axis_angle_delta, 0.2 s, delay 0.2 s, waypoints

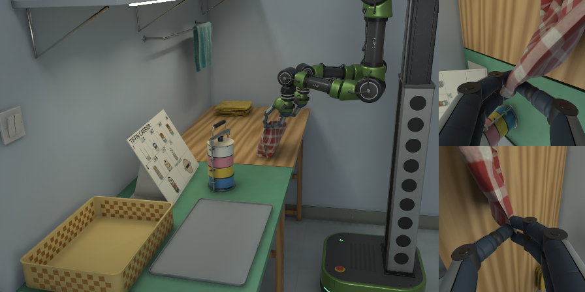R 461 -93 157, 68 0 -73, 73 0 68, 0, tips 0 -7 145, 12 5 147, -12 5 147. L 500 152 178, 65 0 -76, -76 0 -65, 0, tips 0 12 144, 12 -2 146, -12 -1 147. Base. Camera 176 2124 787, 25 -91 -33, -97 -26 -4

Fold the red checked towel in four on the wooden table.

right position: 11.5 -4.2 11.0; rotation: 0.02 -1.00 -0.03 9.9; gripper: 0.1; thumb: 0.0 1.8 -0.9; index: 0.0 -1.5 -0.8; middle: 0.0 -1.6 -0.8
left position: 8.8 -1.8 9.0; rotation: 0.00 -1.00 0.00 12.1; gripper: 0.1; thumb: 0.0 -1.5 -0.7; index: 0.0 1.1 -0.6; middle: 0.0 1.4 -0.8
base: 0.0 0.0 0.0
